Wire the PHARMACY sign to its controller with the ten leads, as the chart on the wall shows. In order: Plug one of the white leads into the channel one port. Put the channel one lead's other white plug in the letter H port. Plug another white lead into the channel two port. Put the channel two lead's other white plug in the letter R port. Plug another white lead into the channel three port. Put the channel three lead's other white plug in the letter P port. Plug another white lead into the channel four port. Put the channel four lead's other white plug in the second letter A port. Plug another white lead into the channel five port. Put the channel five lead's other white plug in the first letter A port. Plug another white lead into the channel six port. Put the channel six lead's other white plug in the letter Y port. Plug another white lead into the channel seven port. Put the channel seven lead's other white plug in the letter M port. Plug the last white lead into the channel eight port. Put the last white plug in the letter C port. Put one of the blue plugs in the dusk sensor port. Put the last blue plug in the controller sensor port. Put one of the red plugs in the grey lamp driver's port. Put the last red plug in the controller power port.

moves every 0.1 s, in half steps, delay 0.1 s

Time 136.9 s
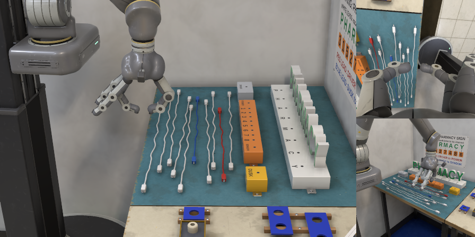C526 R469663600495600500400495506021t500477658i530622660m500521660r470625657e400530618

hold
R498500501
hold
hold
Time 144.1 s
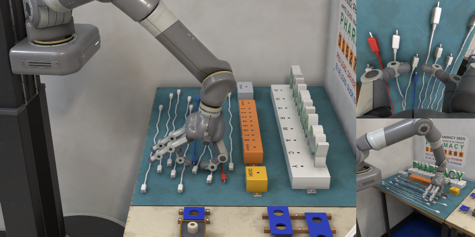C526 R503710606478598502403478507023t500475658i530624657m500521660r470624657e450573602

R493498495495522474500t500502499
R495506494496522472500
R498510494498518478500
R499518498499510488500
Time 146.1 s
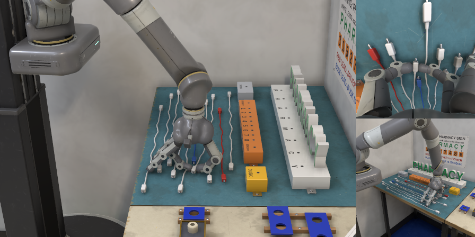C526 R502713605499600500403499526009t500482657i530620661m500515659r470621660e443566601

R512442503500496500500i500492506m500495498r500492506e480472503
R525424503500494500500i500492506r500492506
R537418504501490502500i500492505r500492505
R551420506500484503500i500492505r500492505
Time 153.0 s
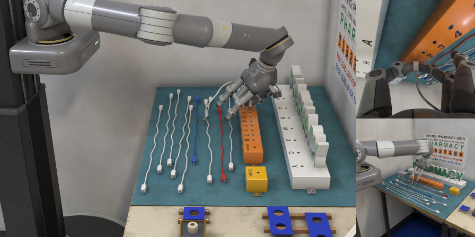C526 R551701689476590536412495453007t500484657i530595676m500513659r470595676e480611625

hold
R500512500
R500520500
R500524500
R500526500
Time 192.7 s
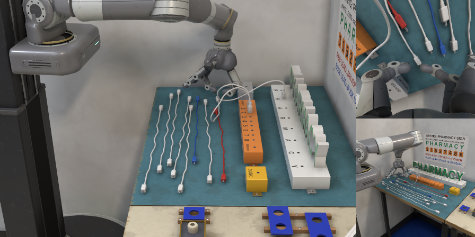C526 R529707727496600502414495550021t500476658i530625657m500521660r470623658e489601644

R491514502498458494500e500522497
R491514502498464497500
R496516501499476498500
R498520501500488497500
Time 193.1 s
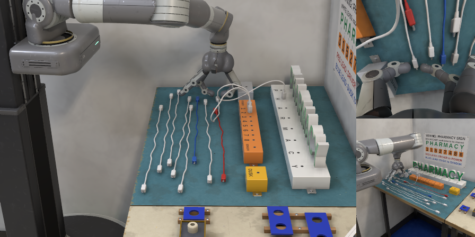C526 R527709728498600501404498527021t500476658i530625657m500521660r470623658e489605644

R500522500
R500514500500500500500
hold
hold
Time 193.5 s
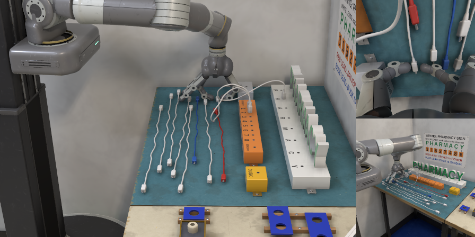C526 R527713728500600500402500519021t500477658i530625657m500521660r470623658e489607644

Rt500505500m500495500
hold
Rm500495500
Rt500503500m500495500
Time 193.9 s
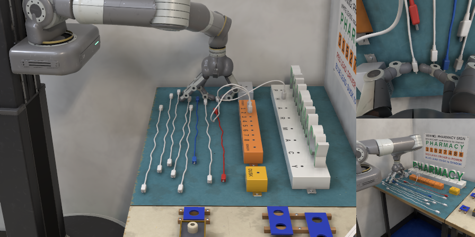C526 R527714728500600500402500519014t500480658i530625657m500517660r470623658e489607644

Rt500503500m500495500
Rt500499499m500499499r500501499
Rt500501499i500497502m500497498r500498501
Rt500502498i500492507m500496497r500493506
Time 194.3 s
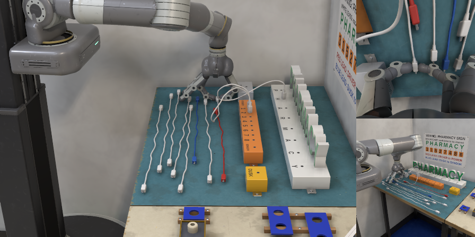C526 R527714728499600500402499519011t500481657i530624657m500515660r470623659e489607644

R500494500t500503499m500495498r500491507
R500476500i500492506m500495498r500492506e502490496
R503452498i500492506r500492506e497474492
R508428494t500503499i500492506m500495498r500492505e494454489
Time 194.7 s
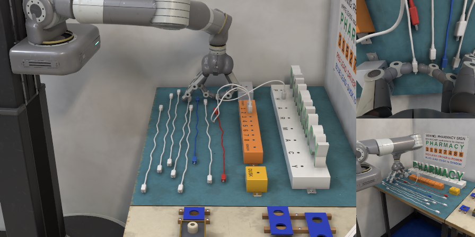C526 R527710728499600500402499519010t500481657i530615665m500514659r470613667e489607644

R513412490500502500500i500492505r500494504e493444491
R514404492e490442490
R521406488500504503500i500497502r500496502e488446491
R531410481500508503500i500495503r500497502e489448496
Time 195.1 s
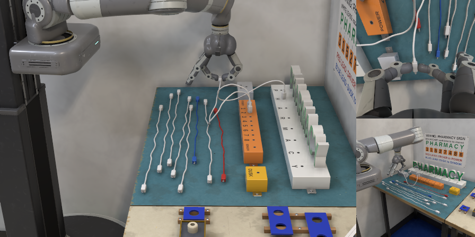C526 R530690726500600501402499520009t500481657i530606671m500514660r470606671e487595641

R549430469500514503500e492466496
R574458455501522504500t500503499i500497501r500497501e498488501
R587484446501526504500i500498501r500499500e504508505
R589500445501526504500i500498501r500499500
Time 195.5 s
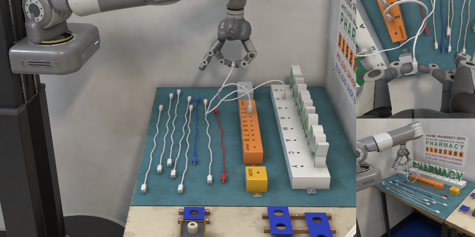C526 R543677718497600501406497533009t500482657i530602673m500514660r470602674e485588640

R571522457500520503500i500496502r500496502
R543550474500510500500
R523570484e510552503
R514576489499502498500
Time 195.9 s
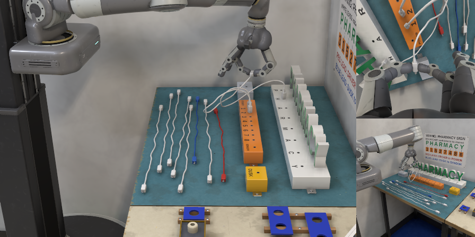C526 R556685709495600503410494544009t500482657i530598675m500514660r470599675e488593643

R511572494i500498501m500494498r500498501
R508562497
R505542496
R502518496
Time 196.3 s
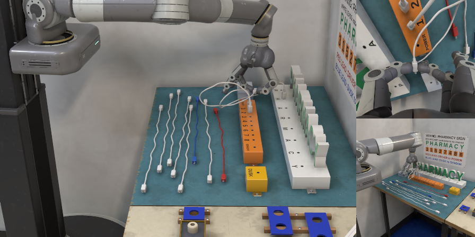C526 R558699708495600502411494545009t500482657i530597676m500514660r470597676e489603645

hold
hold
hold
hold
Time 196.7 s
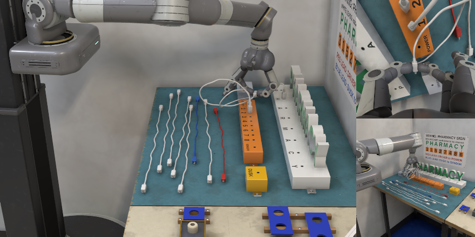C526 R558700708495600502411495545009t500482657i530597676m500514660r470597676e489604645

hold
hold
hold
hold
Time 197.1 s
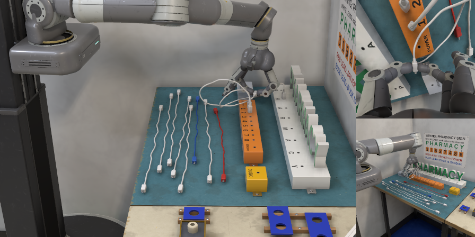C526 R558700708495600502411495545009t500482657i530597676m500514660r470597676e489604645

R500512500
R501524502
R502524503502500499500e499524496
R501518502505500496500e497520487
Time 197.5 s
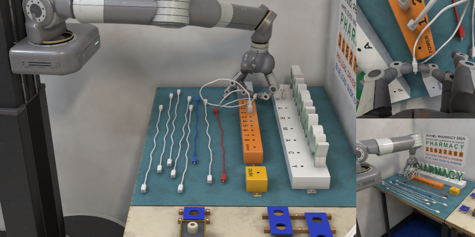C526 R559704708495600502411495545009t500482657i530597676m500514660r470597676e490606645

R499518498512500493500
R499520496520500490500
R498516494524500489500
R497512492527500489500
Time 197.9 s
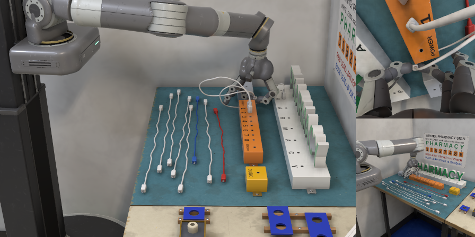C526 R559708708501599513410495544009t500482657i530597676m500513660r470597676e487610639

R497504492526500487500
R498500494521500488500
R500498497512500493500e477524467
hold
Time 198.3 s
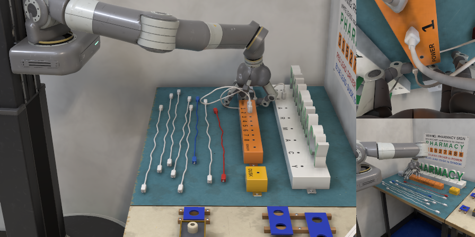C526 R559708707509595529410495543008t500482657i530597676m500513660r470597676e481616626

hold
hold
hold
hold
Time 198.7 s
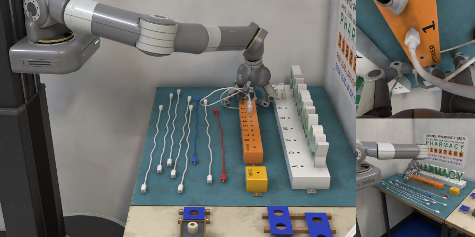C526 R559708708509595530410495543008t500482657i530597676m500513660r470597676e479618625

R503484508t500505498i500501499m500492496r500501499
R506464513t500510495i500504497m500484490r500504497
R506438511t500516491i500504498m500476484r500504498
R505420496500506503500t500517491i500501500m500475483r500501500
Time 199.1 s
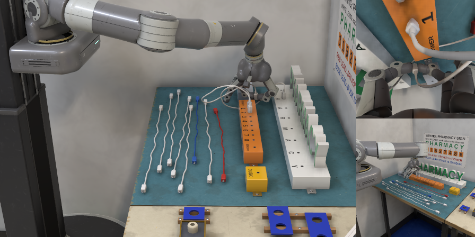C526 R559703709509595530410495543007t500482657i530598675m500513660r470598674e480616626

R505414471497522505500i500497501r500497501
R506418449495536509500e485434481
R509434434493544511500i500497501r500497501e486442486
R514454430491550512500r500498501e487442493
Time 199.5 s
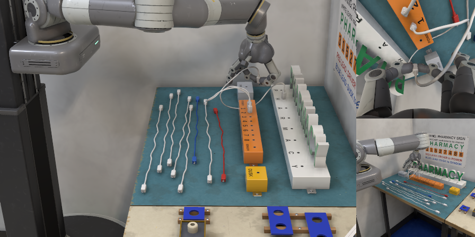C526 R561685701511596525421493561006t500483657i530596675m500513659r470596675e479602623

R518474430491552512500e495450504
R518492430490552513500e499466508
R521500430490552513500
R531504430491552512500
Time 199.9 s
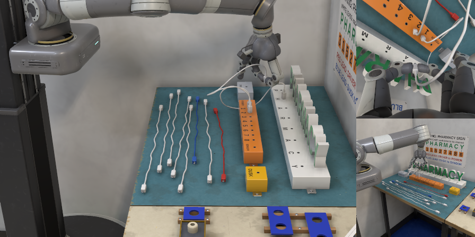C526 R564680685510599514452492587006t500483657i530596676m500513659r470595676e477591622

R552512431492542509500
R568526438495528507500
R564544455497518505500
R546554471e524556534
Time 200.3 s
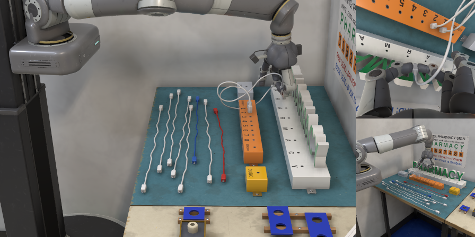C526 R575683672506599508478494597006t500483657i530596676m500513659r470595676e481592630

R524554486499502498500e515546519
R508548497e505528506
R501528502498500497500e503516500
hold
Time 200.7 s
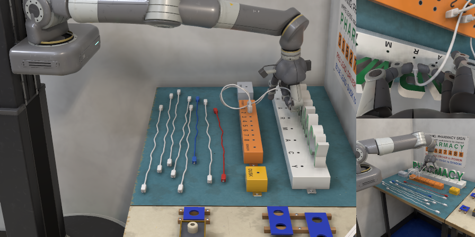C526 R581695668505600507482494598006t500483657i530596676m500513659r470595676e485602635

hold
R499500498
Ri500508496r500509496
Ri500516491r500516491
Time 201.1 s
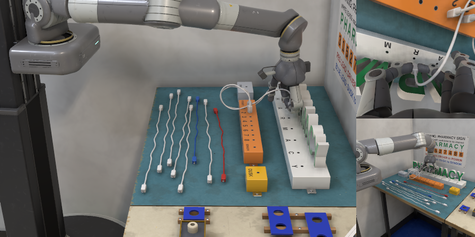C526 R581696668506600506482495598006t500483657i530596676m500513659r470595676e485603635

Ri500516491r500516491
Ri500515490r500515490
Ri500514489r500515489
Ri500512490r500513490
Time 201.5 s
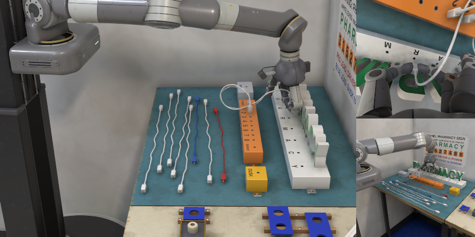C526 R581696668506600506482495598006t500483657i530613666m500513659r470612667e485603635

Ri500508494r500509492
Rr500505496
hold
hold
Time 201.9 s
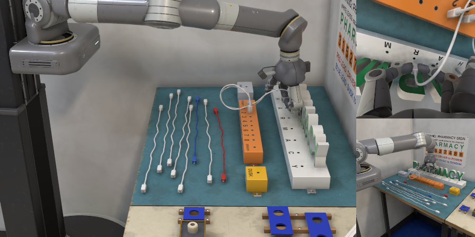C526 R581696668506600506482495598006t500483657i530625656m500513659r470626656e485603635

R498508497500502503500
R495518497499502506500
R496522498501502504500
R497518500500502503500
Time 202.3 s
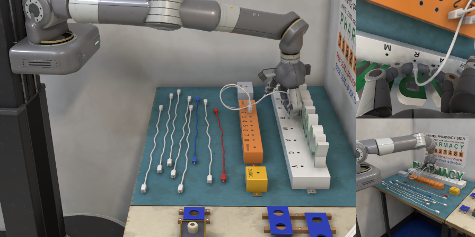C526 R580698668504600506483494598006t500483657i530625657m500513659r470626655e486604636

R499514498
R500512500
R500508500
hold
